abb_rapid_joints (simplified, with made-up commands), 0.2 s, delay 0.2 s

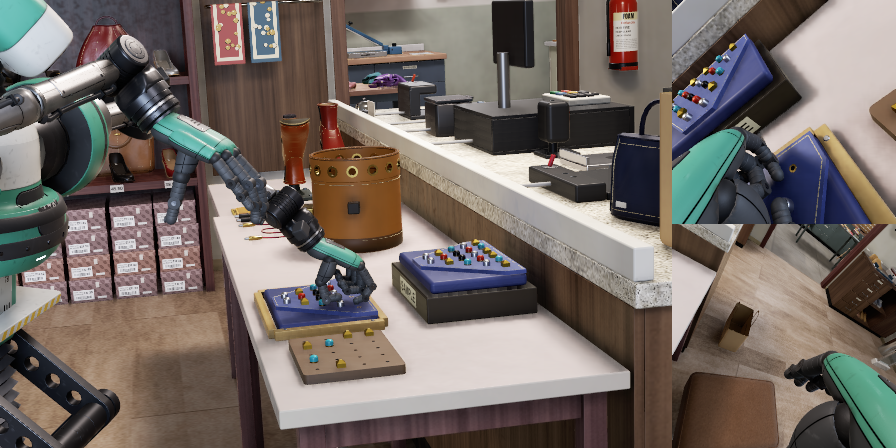R joints 119 58 -86 134 -102 90 -104, 403 -129 330, 1 0 -100, 100 0 1, 96, tips 15 -12 123, 21 106 124, 4 106 125, -13 107 122, -28 104 102. L joints -35 98 7 101 49 -28 65, 465 485 30, 1 -1 -100, -95 -31 0, 8, tips 15 -32 98, 18 -66 108, 6 -44 75, -9 -40 66, -21 -39 60. Torso joints 239. Camera 789 -1492 590, -16 97 -20, 99 16 -6
T_ROB_R: MoveAbsJ [119.1,57.7,-85.6,134.3,-101.8,89.6,-103.8], v10, fine, tool0;
T_ROB_R: g_MoveTo 96.0;
T_ROB_R: Set_thumb [14.9,-12.0,123.1];
T_ROB_R: Set_index [21.1,105.6,124.2];
T_ROB_R: Set_middle [3.9,106.3,125.3];
T_ROB_R: Set_ring [-12.5,106.7,121.6];
T_ROB_R: Set_little [-28.2,104.3,102.2];
T_ROB_L: MoveAbsJ [-34.9,98.4,7.4,100.6,48.8,-28.0,65.1], v10, fine, tool0;
T_ROB_L: g_MoveTo 8.1;
T_ROB_L: Set_thumb [15.4,-31.8,98.3];
T_ROB_L: Set_index [17.7,-66.1,107.7];
T_ROB_L: Set_middle [6.5,-43.7,74.5];
T_ROB_L: Set_ring [-9.5,-40.4,65.6];
T_ROB_L: Set_little [-21.4,-38.9,59.8];
Set_torso [239.2];

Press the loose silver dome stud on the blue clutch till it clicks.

T_ROB_R: MoveAbsJ [119.2,56.7,-85.6,133.4,-101.7,89.8,-103.8], v20, fine, tool0;
T_ROB_L: MoveAbsJ [-33.5,96.2,7.8,100.3,50.3,-29.9,61.4], v50, fine, tool0;
T_ROB_L: g_MoveTo 17.6;
T_ROB_L: Set_thumb [19.0,-22.1,113.0];
T_ROB_L: Set_index [17.7,-66.1,107.6];
T_ROB_L: Set_middle [6.5,-43.8,74.7];
T_ROB_L: Set_ring [-9.5,-40.4,65.1];
T_ROB_L: Set_little [-21.2,-38.9,59.8];
Set_torso [238.3];
